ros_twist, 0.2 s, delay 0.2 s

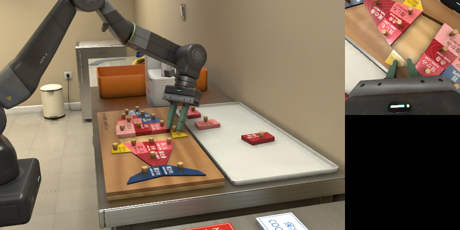R 593 29 45, -33 -32 -89, -70 72 0, 27. Base. Camera 372 -1033 417, 19 94 -30, 98 -20 -2

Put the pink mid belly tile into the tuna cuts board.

twist: {linear: {x: 0.058, y: 0.044, z: 0.097}, angular: {x: 0.09, y: -0.09, z: 0.11}}
gripper: {position: 0.027}
cmd_vel: {linear: {x: 0.000, y: 0.000}, angular: {z: 0.00}}
